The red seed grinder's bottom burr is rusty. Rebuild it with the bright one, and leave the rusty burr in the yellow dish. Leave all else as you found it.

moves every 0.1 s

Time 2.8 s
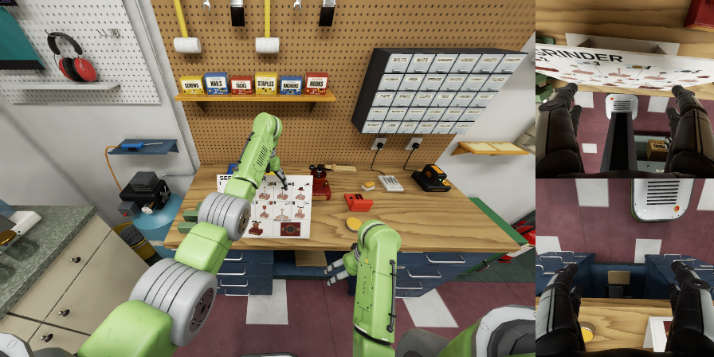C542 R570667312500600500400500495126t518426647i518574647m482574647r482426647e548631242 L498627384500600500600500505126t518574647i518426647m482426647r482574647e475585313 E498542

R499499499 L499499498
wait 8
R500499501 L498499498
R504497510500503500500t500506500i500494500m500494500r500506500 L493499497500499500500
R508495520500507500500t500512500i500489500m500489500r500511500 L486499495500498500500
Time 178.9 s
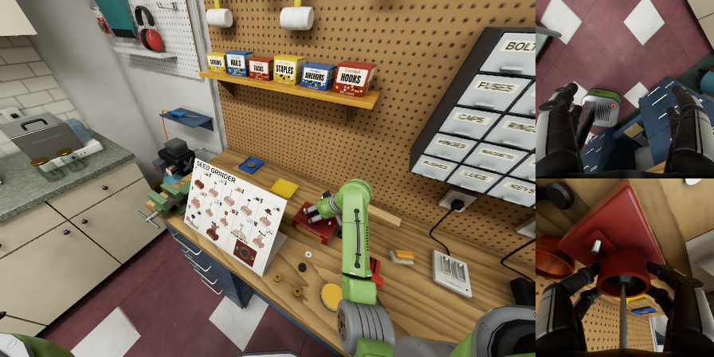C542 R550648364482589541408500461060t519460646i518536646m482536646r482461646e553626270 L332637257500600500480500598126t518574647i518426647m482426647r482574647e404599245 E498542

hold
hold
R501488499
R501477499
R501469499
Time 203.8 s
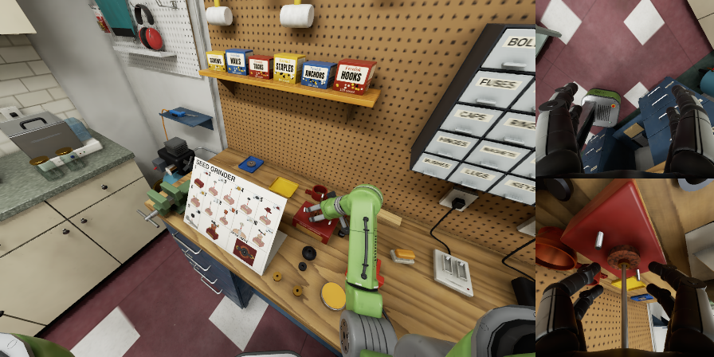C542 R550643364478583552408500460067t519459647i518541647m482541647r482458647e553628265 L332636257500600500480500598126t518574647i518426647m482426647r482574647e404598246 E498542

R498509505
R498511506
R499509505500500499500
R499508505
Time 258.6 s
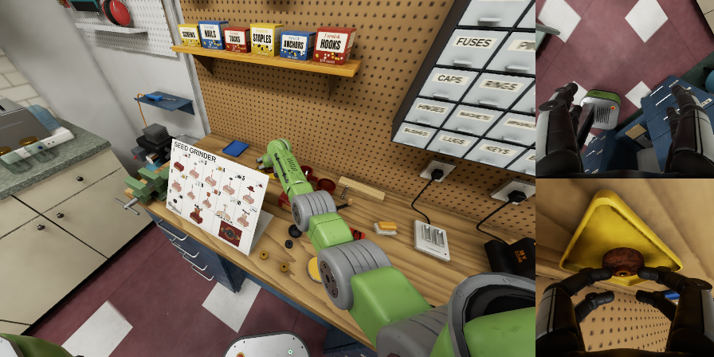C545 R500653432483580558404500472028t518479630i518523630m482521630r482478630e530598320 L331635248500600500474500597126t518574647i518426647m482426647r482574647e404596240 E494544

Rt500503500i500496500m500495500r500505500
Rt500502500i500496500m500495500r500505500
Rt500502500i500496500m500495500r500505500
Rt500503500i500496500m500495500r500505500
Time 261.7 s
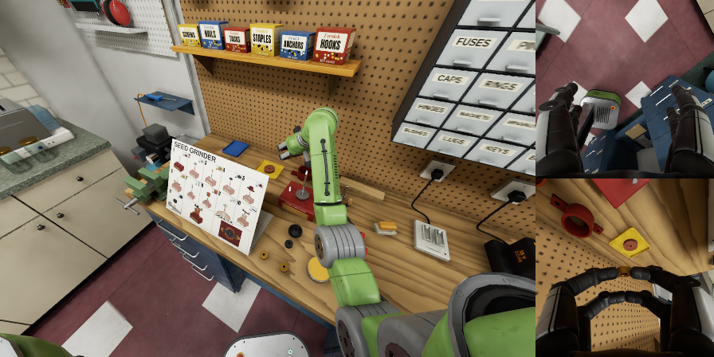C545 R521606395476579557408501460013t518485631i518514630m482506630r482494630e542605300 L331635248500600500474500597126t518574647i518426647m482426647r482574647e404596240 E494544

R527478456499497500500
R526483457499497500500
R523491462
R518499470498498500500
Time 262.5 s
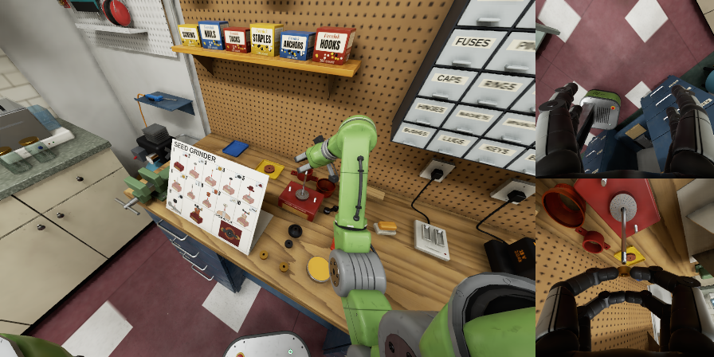C545 R533604376474579556410500457013t518485631i518514630m482506630r482494630e549608286 L331635248500600500474500597126t518574647i518426647m482426647r482574647e404596240 E494544

hold
R501500498
hold
hold
hold
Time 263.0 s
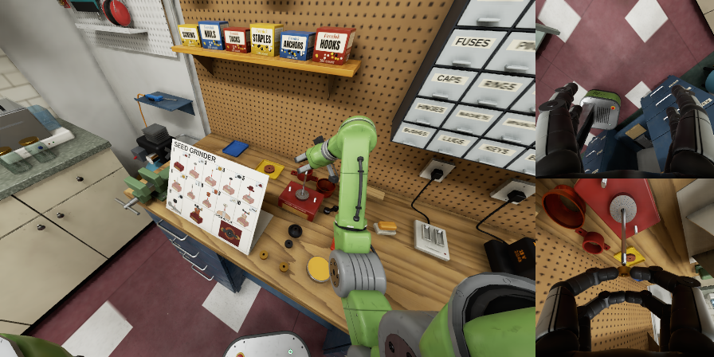C545 R533604375474579555410500456013t518485631i518514630m482506630r482494630e549608286 L331635248500600500474500597126t518574647i518426647m482426647r482574647e404596240 E494544

R501503499504500502500
R502505498508500504500
R502508497507500503500
R502510497e501515495 Le500499500
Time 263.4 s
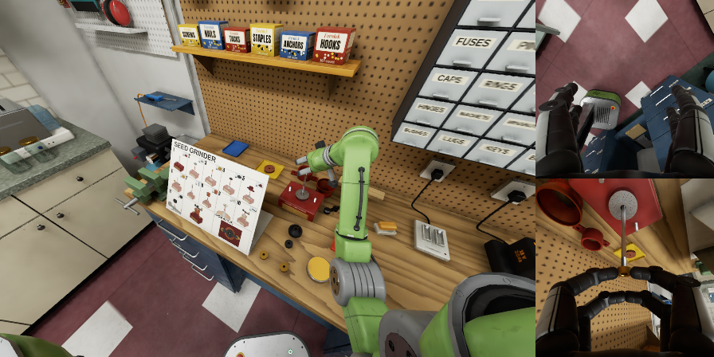C545 R533606375471574561410501456013t518485631i518514630m482506630r482494630e550614282 L331635248500600500474500597126t518574647i518426647m482426647r482574647e404596240 E494544

R501517499
R501523500
R501526500
R501528499
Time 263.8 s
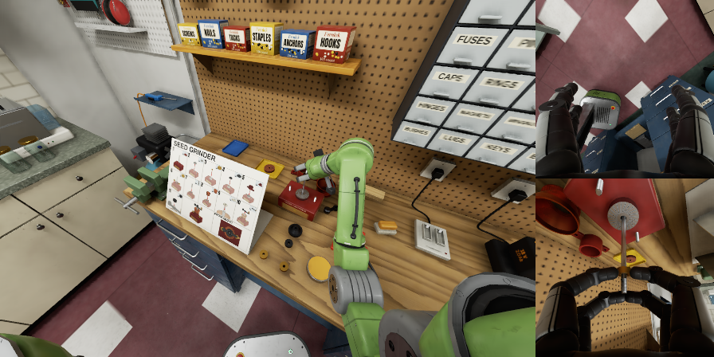C545 R533614375471574561410501456013t518485631i518514630m482506630r482494630e550619280 L331634248500600500474500597126t518574647i518426647m482426647r482574647e404595240 E494544

R501528499
R501527499t500507496i500492497
R501527499
R501527499
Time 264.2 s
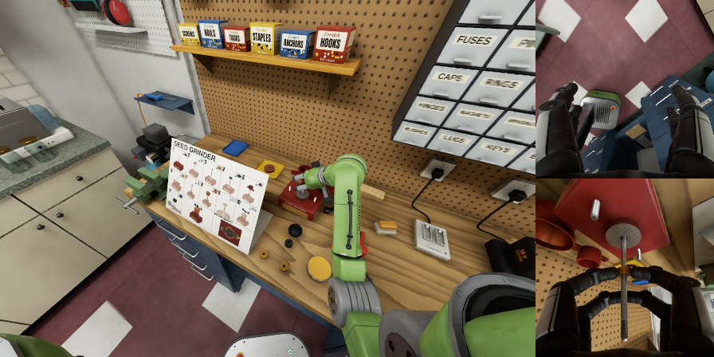C545 R533625375471574561410501456013t518486631i518514631m482506630r482494630e549625275 L331634248500600500474500597126t518574647i518426647m482426647r482574647e404595241 E494544

R501527499
R501525499
R501519499
R501512499
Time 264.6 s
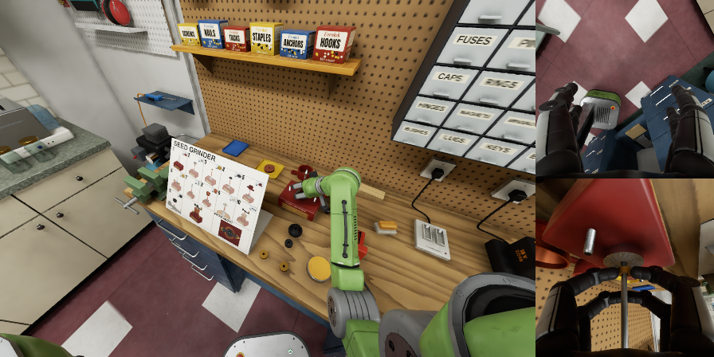C545 R533636375471574561410501456013t518486631i518515631m482506630r482494630e549629271 L331634248500600500474500597126t518574647i518426647m482426647r482574647e404595241 E494544

R501505499
R500502499
hold
hold
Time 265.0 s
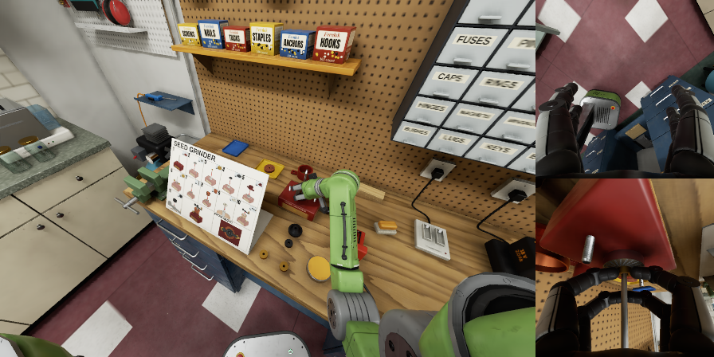C545 R533637375471574561410501456013t518486631i518515631m482506630r482494630e549630270 L331634248500600500474500597126t518574647i518426647m482426647r482574647e403595241 E494544

Rt500503498i500495498m500496498r500504498
Rt500501500i500499500m500499500r500501500
Rt500499500i500501500m500501500r500499500
Rt500498500i500502500m500502500r500498500
Rt500497499i500504500m500502499r500498499
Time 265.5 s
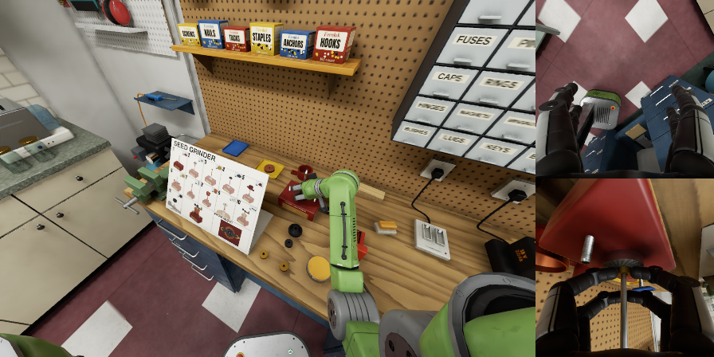C545 R533637375471574561410501456013t518485631i518514631m482507630r482493631e549630271 L331634248500600500474500597126t518574647i518426647m482426647r482574647e404595241 E494544

Rt500497500i500504501m500503500r500497500
Rt500492500i500510500m500512500r500488500
R502500499t500491500i500515500m500515500r500485500
Rt500494500i500515500m500512500r500488500
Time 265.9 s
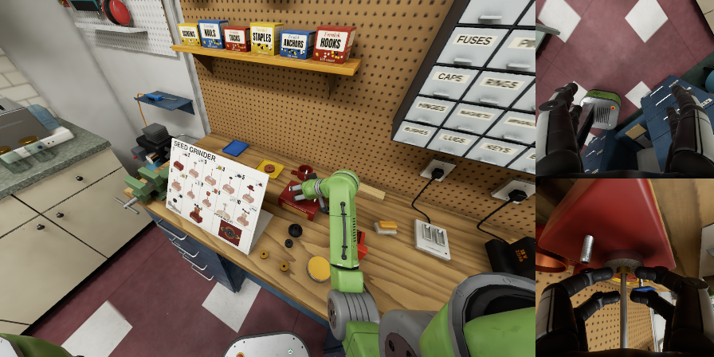C545 R533637375471574561410501456030t518477630i518523630m482517630r482483630e549630270 L331634248500600500474500597126t518574647i518426647m482426647r482574647e404595241 E494544

Rt500497501i500511500
Rt500499500i500507500
Rt500500501i500499500
Rt500500501i500493500m500501500r500499500
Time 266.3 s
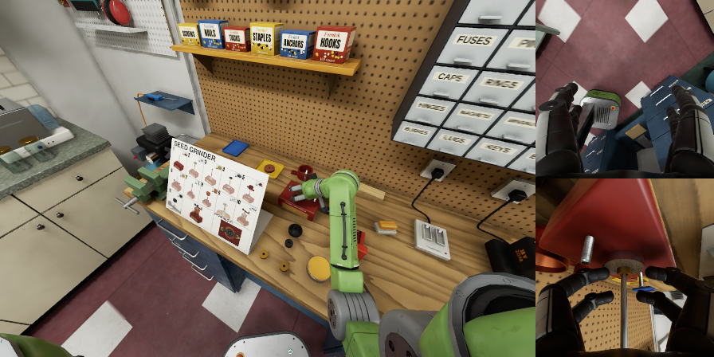C545 R533637375471574561410501456043t518474631i518533630m482523630r482477630e549630270 L331634248500600500474500597126t518574647i518426647m482426647r482574647e404595241 E494544

Rt500501500i500491500
hold
Rt500501500i500501500
Rt500502499i500497499m500497499r500503499
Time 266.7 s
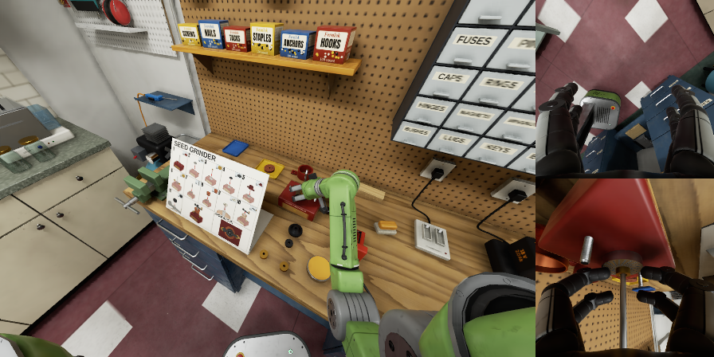C545 R533637375471574561410501456037t518475631i518528631m482524630r482476630e549630270 L331634248500600500474500597126t518574647i518426647m482426647r482574647e404595241 E494544

R504495496t500504499i500494498m500493498r500507498
R507486488t500503499m500494498r500506498
R509477481t500499500i500497500m500503501r500497501
R510474478t500498501
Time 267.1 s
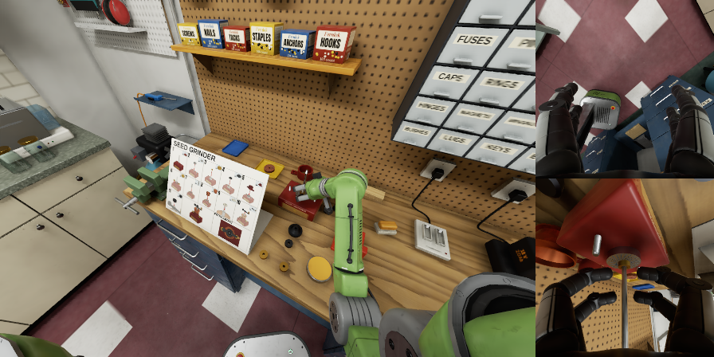C545 R535631370471573561410501457030t518477630i518523629m482521629r482479629e550629268 L331634248500600500474500597126t518574647i518426647m482426647r482574647e404595240 E494544

R508479483
R505489491i500501501
R502497498
hold
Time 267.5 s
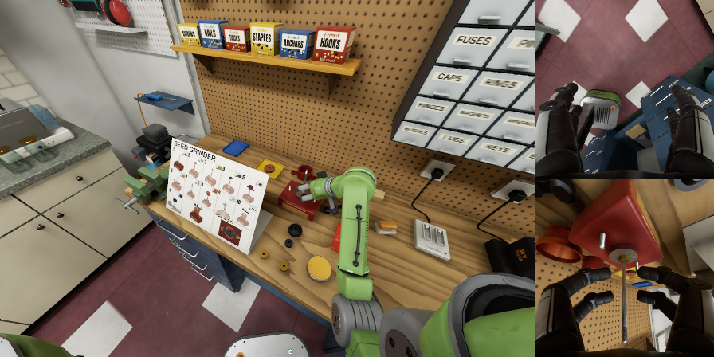C545 R537627367471574561410501457032t518476631i518524631m482524630r482476630e550627267 L331634248500600500474500597126t518574647i518426647m482426647r482574647e404595241 E494544

hold
hold
hold
Rt500494506i500506506m500506506r500494506
Rt500479515i500521515m500521515r500479515
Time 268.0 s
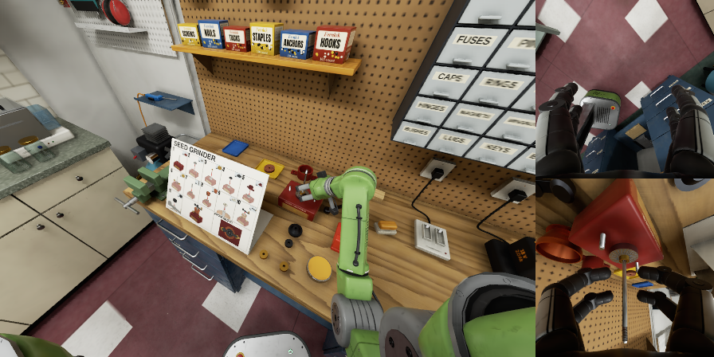C545 R537627367471574561410501456035t518475632i518525632m482525632r482475632e550627267 L331634248500600500474500597126t518574647i518426647m482426647r482574647e404595241 E494544

Rt500463516i500538516m500538516r500462516
Rt500462509i500541509m500541509r500459509
Rt500476502
Rt500487499i500513499
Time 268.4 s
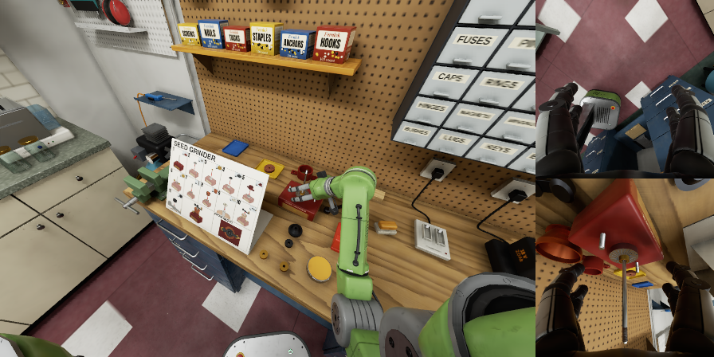C545 R537627367471574561410501456122t518433648i518570648m482570647r482430647e550627267 L331634248500600500474500597126t518574647i518426647m482426647r482574647e404595241 E494544

Rt500493498i500504499m500504499r500496499
Rt500496499
R501498498t500504500i500497500m500498500r500502500
R504489492500502500500t500511500i500492500m500492500r500508500
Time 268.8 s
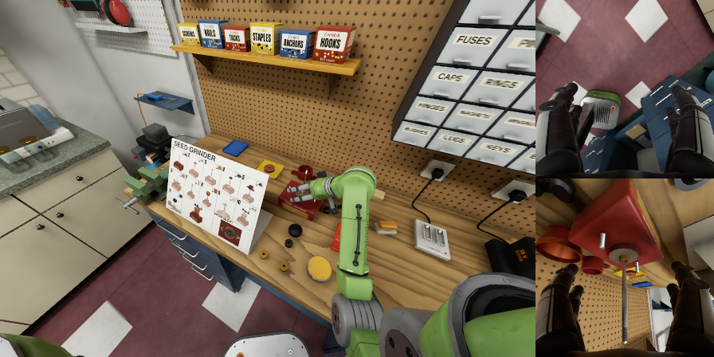C545 R537627367471574561410501456126t518427647i518573647m482573647r482427647e550627267 L331634248500600500474500597126t518574647i518426647m482426647r482574647e404595241 E494544

R507476486499505500500t500512500i500489500m500488500r500512500
R509461482498510500500t500509499i500490499m500489499r500511499
R507453481498514499500t500506499i500490499m500489499r500511499
R502455482498515499500t500505500i500489500m500489500r500511500
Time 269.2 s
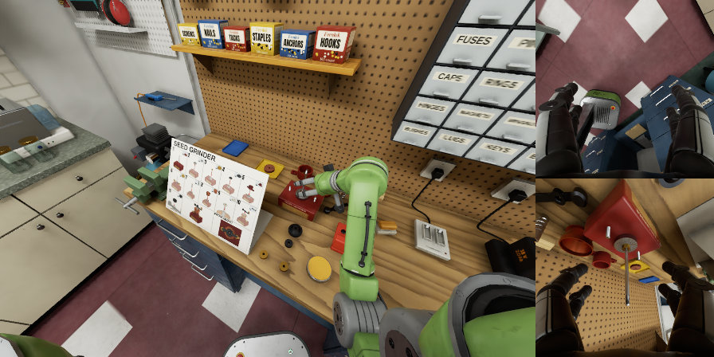C545 R540613360479575563405500468102t518441647i518559647m482558646r482442646e550621267 L331634248500600500474500597126t518574647i518426647m482426647r482574647e404595241 E494544

R497464482497515500500t500505500i500488500m500487500r500513500
R492482481497514500500t500506500i500488500m500487500r500513500
R488499479497513500500t500507500i500490500m500495500r500505500
R485516477497514500500t500508500i500495500m500495500r500505500
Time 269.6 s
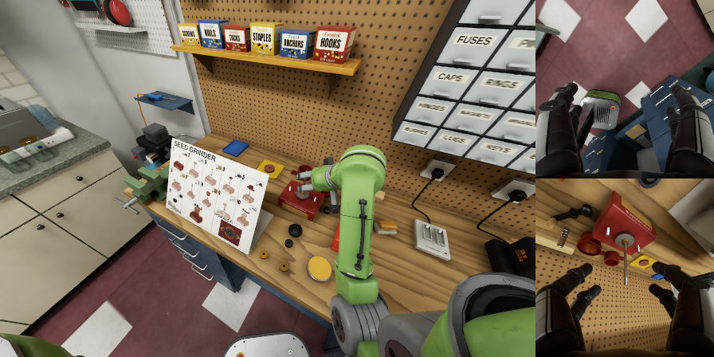C545 R537605353493577563401500488081t518448647i518545647m482545646r482455646e547615264 L331634248500600500474500597126t518574647i518426647m482426647r482574647e404595241 E494544

R483527476497517500500t500509500i500497500
R483535477497519500500t500499500i500496500m500495500r500505500
R484538479496520500500t500502500i500490499m500490499r500510499
R485543481496519501500i500499500m500500501r500500501
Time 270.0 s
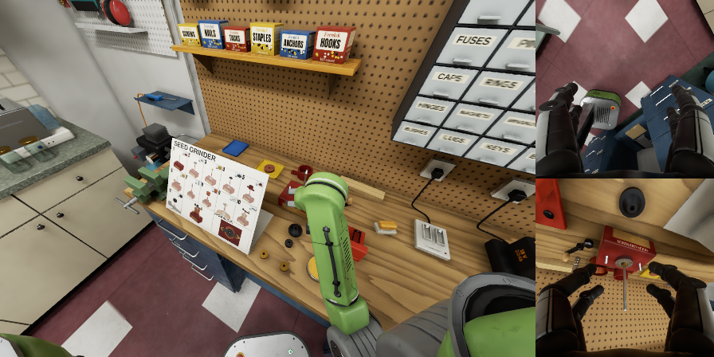C545 R530618343509580560401500515070t518453647i518540646m482539646r482461646e546621254 L331634248500600500474500597126t518574647i518426647m482426647r482574647e404595241 E494544

R485546483497519501500i500499500m500499500r500501500
R488549485497517501500t500503500i500505500m500505500r500495500
R491548488497514501500i500503500m500503500r500497500
R496538495498509501500
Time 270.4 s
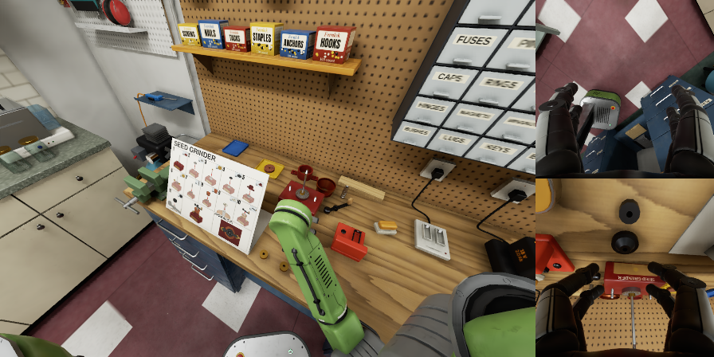C545 R525638337522582552408500539068t518457647i518541646m482541646r482459646e548625248 L331634248500600500474500597126t518574647i518426647m482426647r482574647e404595241 E494544

R500525501499504501500
R502512502500501501500
R502505501
R501501500
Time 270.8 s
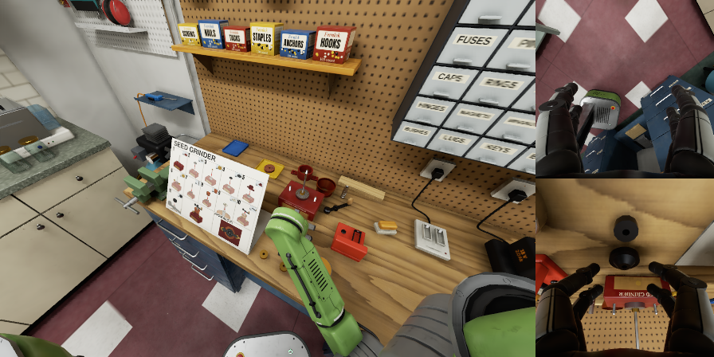C545 R525645337524583551409500543068t518458647i518542646m482542647r482458647e548627248 L331634248500600500474500597126t518574647i518426647m482426647r482574647e404595241 E494544

hold
hold
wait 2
R503506503
R504511507
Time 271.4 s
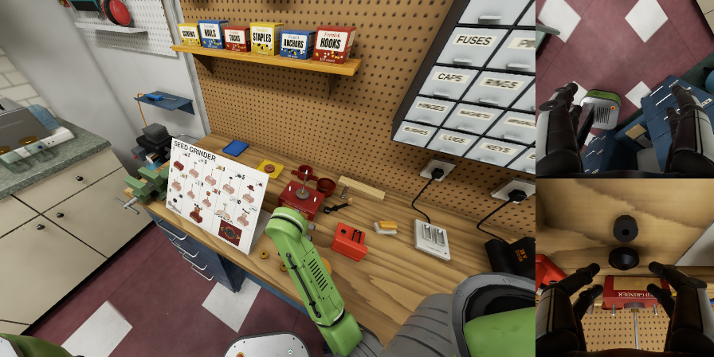C545 R525646338524583551409500542068t518458647i518542646m482542647r482458647e548627248 L331634248500600500474500597126t518574647i518426647m482426647r482574647e404595241 E494544

R505513508
R505511507
R504510505
R504509504500501500500
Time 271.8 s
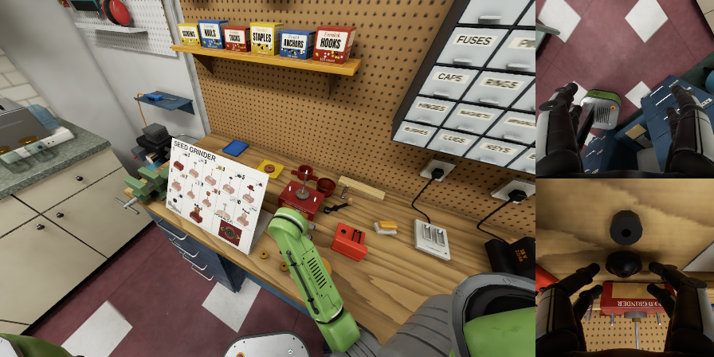C545 R526651341524583551409500542068t518458647i518542646m482542647r482458647e548629248 L331634248500600500474500597126t518574647i518426647m482426647r482574647e404595241 E494544

hold
hold
R501500500
Rt500506500i500494500m500494500r500506500
Rt500511500i500489500m500489500r500511500
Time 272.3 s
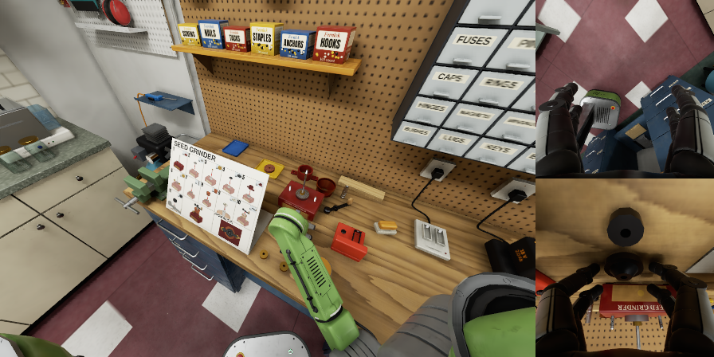C545 R527652342524583551410500543066t518459647i518541646m482541647r482459647e548629249 L331634248500600500474500597126t518574647i518426647m482426647r482574647e404595241 E494544

Rt500512500i500488500m500488500r500512500
Rt500512500i500488500m500488500r500512500
Rt500501499i500498499m500498499r500502499
Rt500506498i500489497m500492497r500509497
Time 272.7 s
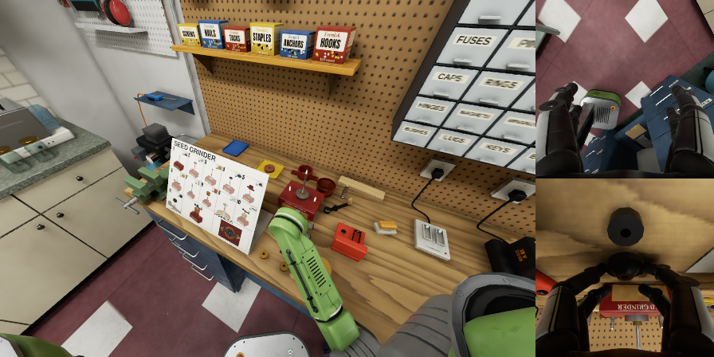C545 R527652342524583551410500543048t518469647i518533647m482528647r482472647e548629249 L331634248500600500474500597126t518574647i518426647m482426647r482574647e404595241 E494544

Rt500513496i500479494m500484494r500516494
Rt500517495i500476493m500480493r500520493
Rt500519495i500473493m500483495r500517495
Rt500521494i500472492
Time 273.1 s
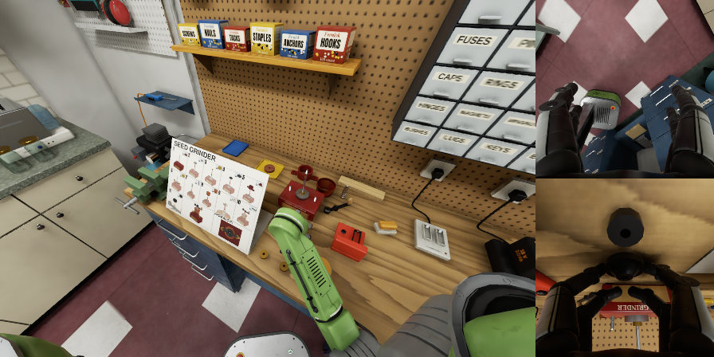C545 R527652342524583551410500543046t518469646i518531646m482510640r482490640e548629249 L331634248500600500474500597126t518574647i518426647m482426647r482574647e404595241 E494544

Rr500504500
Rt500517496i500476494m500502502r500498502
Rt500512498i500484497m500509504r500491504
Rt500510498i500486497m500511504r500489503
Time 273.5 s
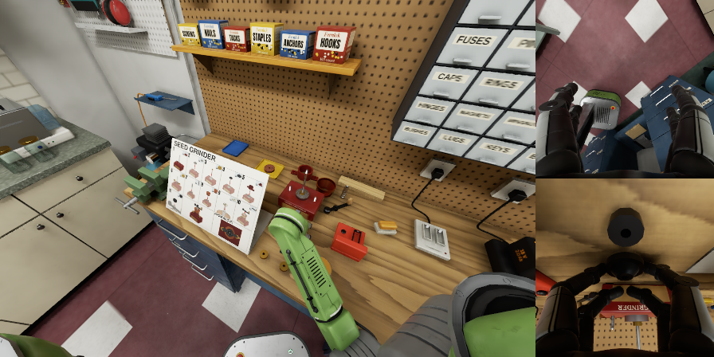C545 R527652342524583551410500543046t518469647i518532646m482512642r482488643e548629249 L331634248500600500474500597126t518574647i518426647m482426647r482574647e404595241 E494544

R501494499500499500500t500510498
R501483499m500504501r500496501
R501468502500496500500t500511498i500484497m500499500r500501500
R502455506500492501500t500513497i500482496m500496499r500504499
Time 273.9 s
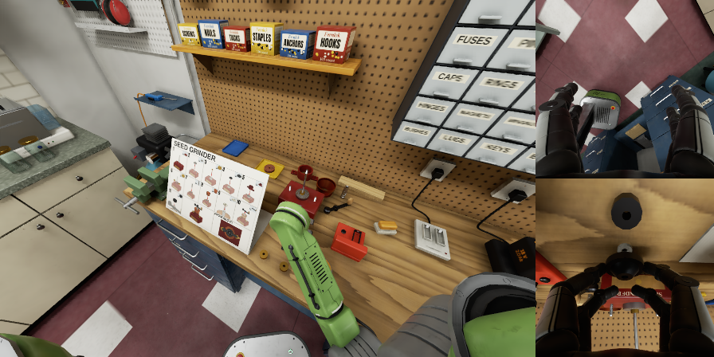C545 R527644343522583552408500539046t518469647i518532647m482517644r482483644e547627250 L331634248500600500474500597126t518574647i518426647m482426647r482574647e404595241 E494544

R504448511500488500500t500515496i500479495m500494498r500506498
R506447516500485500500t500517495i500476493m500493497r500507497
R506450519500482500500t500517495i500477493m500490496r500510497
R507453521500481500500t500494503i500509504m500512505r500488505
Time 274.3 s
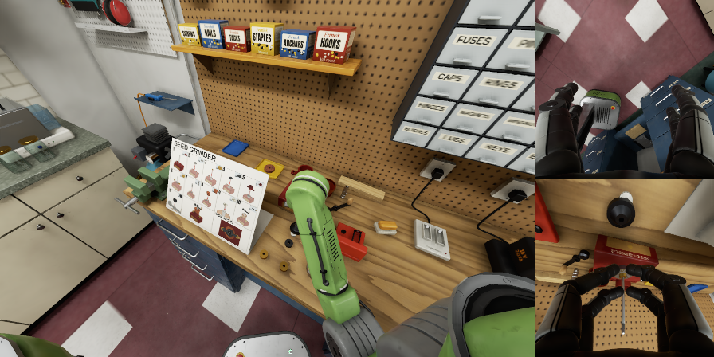C545 R528622350509583555401500517004t518488642i518508640m482508641r482492641e544620259 L331634248500600500474500597126t518574647i518426647m482426647r482574647e404595241 E494544

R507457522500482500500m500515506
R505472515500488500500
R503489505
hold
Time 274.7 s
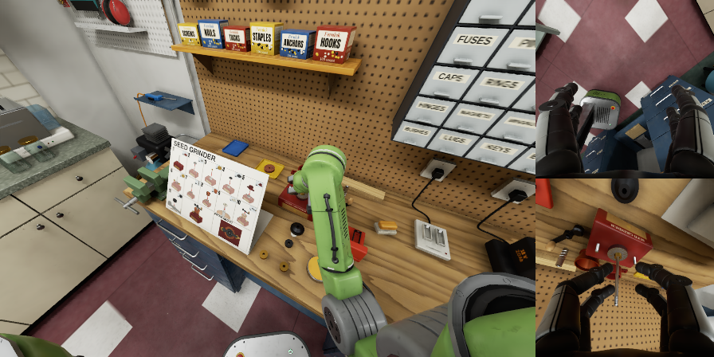C545 R529613355502583555400500503030t518477646i518523646m482523647r482477647e543614266 L331634248500600500474500597126t518574647i518426647m482426647r482574647e404595240 E494544

hold
R499507491500503500500t500496500i500504500m500504500r500496500
R497516484499507500500t500490500i500510500m500509500r500490500
R495523479499512500500t500486500i500515500m500514500r500486500
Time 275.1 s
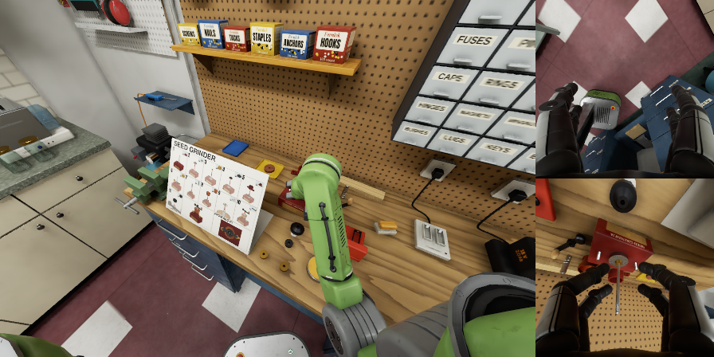C545 R528617351505584555400500509044t518470646i518529647m482529647r482470647e543615263 L331634248500600500474500597126t518574647i518426647m482426647r482574647e404595241 E494544

R494526477498515501500t500486500i500515500m500515500r500485500
R494526478498517501500
R495525481498518501500
R497526483498518500500
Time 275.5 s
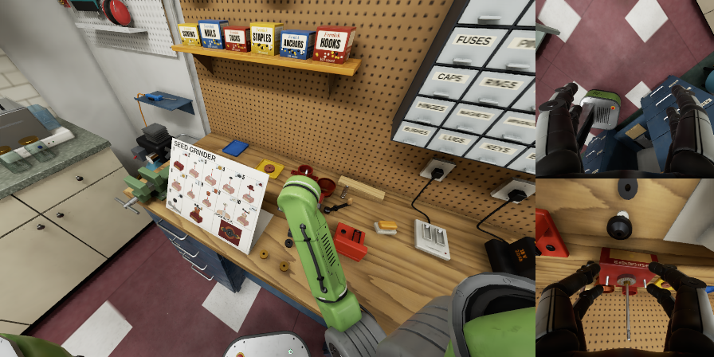C545 R526628343518585550406500534067t518458646i518542647m482542647r482458647e544618256 L331634248500600500474500597126t518574647i518426647m482426647r482574647e404595241 E494544

R498529485498517501500
R500532489498516501500e500510496 Le500499500
R502533494498514501500e500509498
R504527500499510501500e500507500 Le500498500
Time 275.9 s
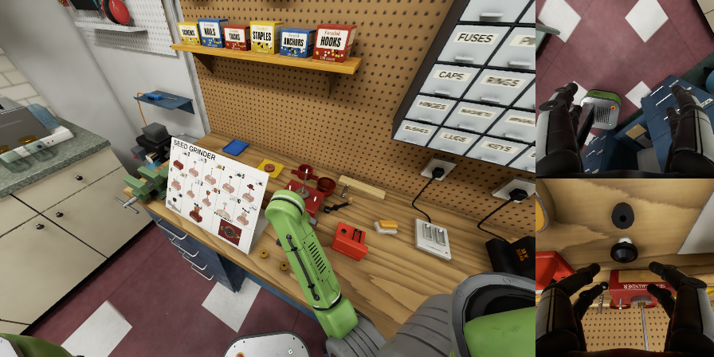C545 R526641339527586543416500554068t518458646i518542647m482542647r482458647e545621253 L331633248500600500474500597126t518574647i518426647m482426647r482574647e404594241 E494544

R505518503499505501500
R504510502
R502504501
R501501500
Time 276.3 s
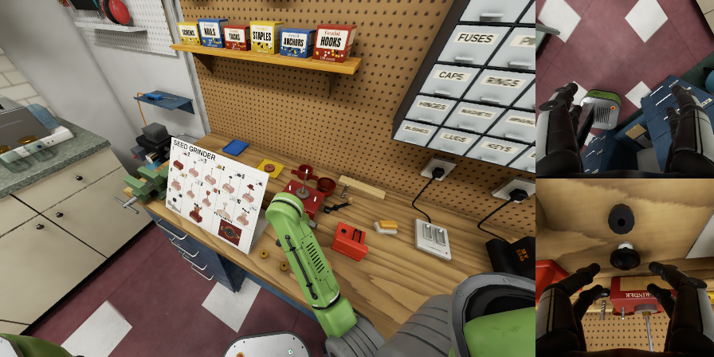C545 R527644340528587541417500556068t518458646i518542647m482542647r482458647e545622253 L331633248500600500474500597126t518574647i518426647m482426647r482574647e404594241 E494544

hold
hold
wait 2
R503506503e500497499
R505511506500501500500
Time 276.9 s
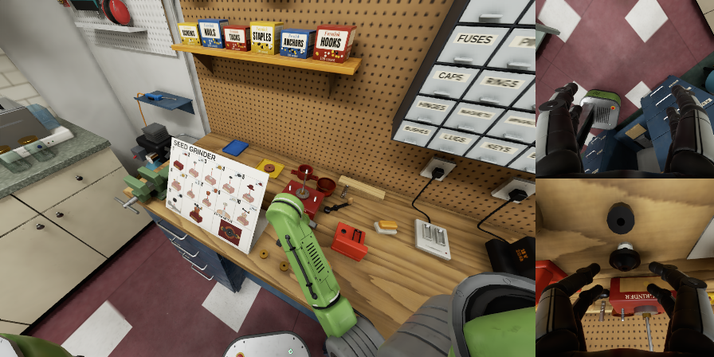C545 R528647341528587541417500556068t518458646i518542647m482542647r482458647e545622253 L331634248500600500474500597126t518574647i518426647m482426647r482574647e404594241 E494544

R505513507
R505512506
R505510505
R504510504
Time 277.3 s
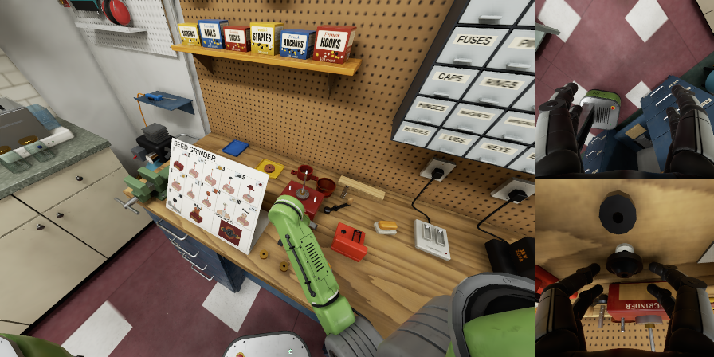C545 R529651343528587541418500557068t518458646i518542647m482542647r482458647e545624253 L331634248500600500474500597126t518574647i518426647m482426647r482574647e404594241 E494544

hold
hold
R502501499
Rt500503500i500497500m500497500r500503500
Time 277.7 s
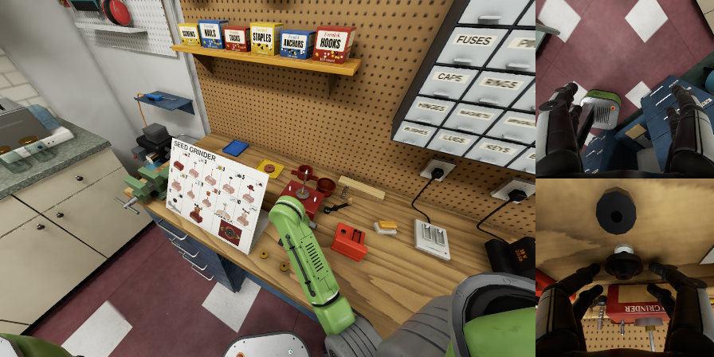C545 R530653344528587541417500556068t518458646i518542646m482542647r482458647e545624254 L331634248500600500474500597126t518574647i518426647m482426647r482574647e404594241 E494544

Rt500509500i500491500m500492500r500508500
Rt500512500i500488500m500488500r500512500
Rt500512500i500488500m500488500r500512500
Rt500507500i500488500m500489500r500511500
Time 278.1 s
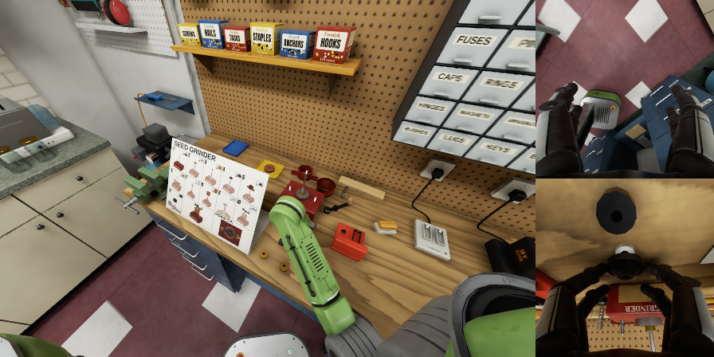C545 R530652344528587541417500556048t518469647i518534647m482530647r482470647e545624254 L331634248500600500474500597126t518574647i518426647m482426647r482574647e404594241 E494544

Rt500502500i500496500m500496499r500504499
Rt500508497i500486496m500489496r500511496
Rt500515495i500477493m500482493r500518493
Rt500517495i500475493m500482494r500518494
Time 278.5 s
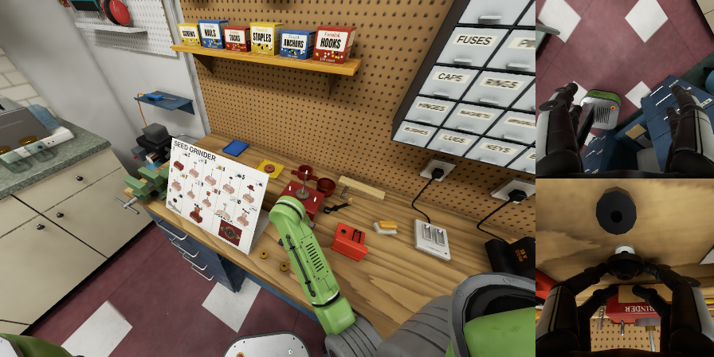C545 R530653344528587541417500556046t518470646i518532646m482515642r482485642e545624254 L331634248500600500474500597126t518574647i518426647m482426647r482574647e404594241 E494544

Rt500520494i500473492m500485495r500515495
Rt500521494i500472492m500492498r500508498
Rm500497499r500503499
Rm500498500r500502500
R501499499
R501492499
